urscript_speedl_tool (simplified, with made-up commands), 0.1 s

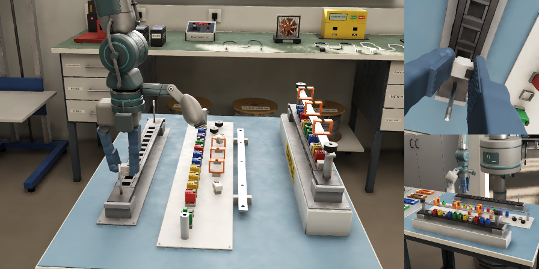R -148 430 869, 0 100 0, 100 0 -7, 21. Base. Camera 504, 0 38 93, 100 -1 0

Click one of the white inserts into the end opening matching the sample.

speedl(in_tool([0.000, 0.000, 0.000, 0.00, 0.00, 0.00]), a=5)
rq_move(255)
set_base([0.000, 0.000, 0.00])
